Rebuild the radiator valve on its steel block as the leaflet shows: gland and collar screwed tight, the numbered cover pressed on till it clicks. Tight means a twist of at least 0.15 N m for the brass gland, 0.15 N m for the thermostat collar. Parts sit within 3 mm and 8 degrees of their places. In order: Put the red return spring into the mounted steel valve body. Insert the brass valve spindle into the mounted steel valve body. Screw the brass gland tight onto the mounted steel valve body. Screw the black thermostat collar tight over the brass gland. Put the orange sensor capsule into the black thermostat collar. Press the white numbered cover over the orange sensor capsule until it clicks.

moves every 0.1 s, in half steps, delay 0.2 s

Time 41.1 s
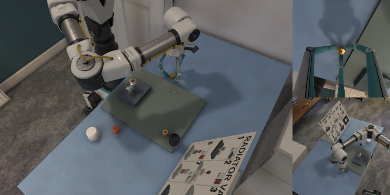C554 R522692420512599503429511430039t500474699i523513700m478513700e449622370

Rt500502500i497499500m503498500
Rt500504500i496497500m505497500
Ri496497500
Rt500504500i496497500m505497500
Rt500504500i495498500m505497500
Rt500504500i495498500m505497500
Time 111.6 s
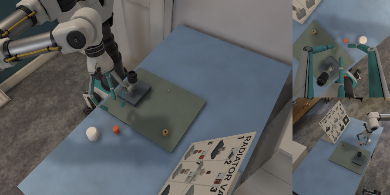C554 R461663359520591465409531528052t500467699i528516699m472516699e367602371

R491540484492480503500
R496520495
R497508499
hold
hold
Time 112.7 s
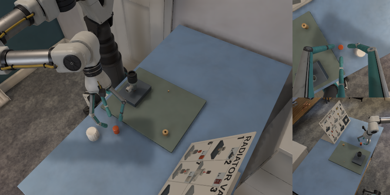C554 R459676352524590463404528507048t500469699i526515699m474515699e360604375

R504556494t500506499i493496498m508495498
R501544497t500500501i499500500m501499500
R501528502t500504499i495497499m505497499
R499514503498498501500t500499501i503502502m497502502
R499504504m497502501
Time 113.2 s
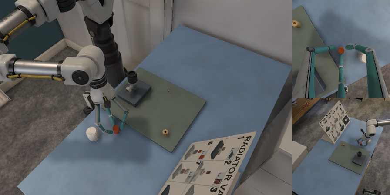C554 R460687350524590463404528507036t500474699i520512698m480511699e362605374

hold
R501498504500500500500i501500500
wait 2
R499496503t500505500i495497500m505497500
hold
Rt500505500i495497500
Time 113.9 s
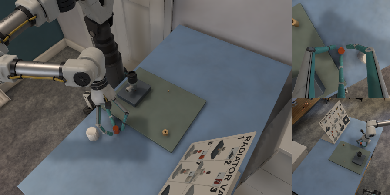C554 R460689350524590463404528506039t500474700i523513700m477513700e363605373

Rt500505500i495497500m505497500
Rt500505500i495497500
Rt500505500i495497500m505497500
Rt500502499i498499499m502499499
Rt500511496i486492494m514492494
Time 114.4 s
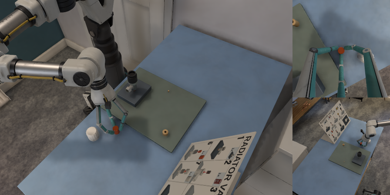C554 R460688350524590463404528506023t500482700i515509700m484509700e363605374

Rt500521491i473485487m527485487
Rt500527489i466480483m534480483
R501486504i467480483
R499468504500498500500
R501438510501494502500m533479483
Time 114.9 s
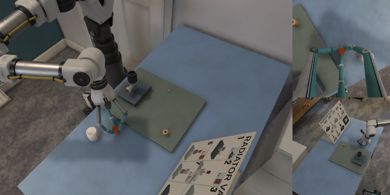C554 R460688350524590463404528506018t500486698i513508699m486509699e363605374

R505406522501490502500
R514380542501484504500
R522366566502478506500
R530368589502472506500
R534378609504468505500e552478472
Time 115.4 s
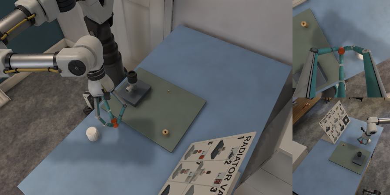C554 R461676353525590465404527502017t500486698i513508699m486509699e362604374

R536392623506468506500e565472468
R538406635509468508500e581466465
R540424639511470507500e588464467
R538442635511474507500
R531462618510480505500
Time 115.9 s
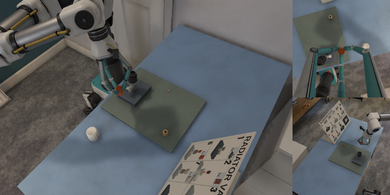C554 R468652374528592473405524482017t500486698i512508699m486509699e375599368

R522480592508486504500
R514494561
R507498534
hold
R501498508
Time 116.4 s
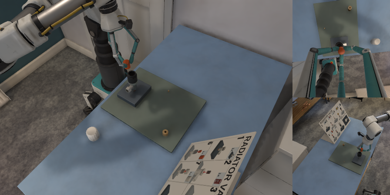C554 R475645396528594482407522471017t500486698i512508699m486509699e392594363

hold
Rt500524491i467481483m533478483
hold
hold
R509512495499500503500
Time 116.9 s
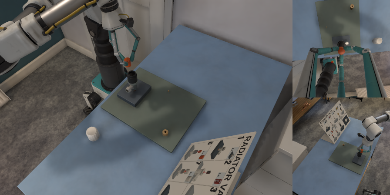C554 R475645398528594483407522470017t500486698i512508699m486509699e393593363

R515526489497500503500
R517536488497500503500
R514538491497500503500
R507536496
R504534499
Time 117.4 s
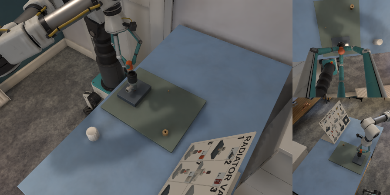C554 R477649396527595482407520470017t500485698i512508699m486509699e395594362

R501528502
R499520503
R499510504
hold
hold
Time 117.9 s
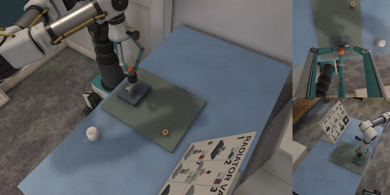C554 R478656395526595481407519470017t500485698i512508699m486509699e395597362

R501500502500498500500t500518494i475484488m526483488
R501500502500496500500t500506498i491495497m509494497
Rt500499500i500501500m499500500
R499498503500494500500t500499500i501501500m499501500
R501496502500494500500t500499500i501501500m499501500
